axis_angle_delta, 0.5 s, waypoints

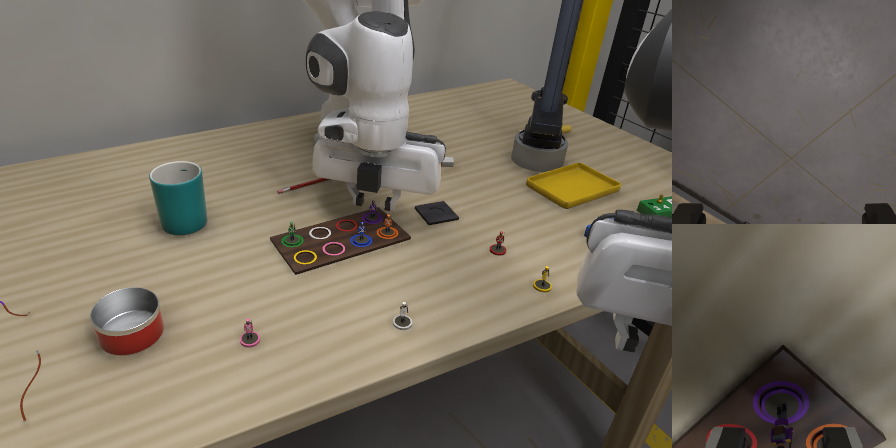R 326 -243 40, 0 0 -100, -3 100 0, 38. L 648 134 148, 0 0 -100, 0 100 0, 80. Camera 1080 -37 508, -79 -28 -55, -34 94 0

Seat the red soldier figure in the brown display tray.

right position: 0.2 1.1 3.7; rotation: 0.43 0.63 -0.65 0.2
left position: 0.0 -0.1 0.0
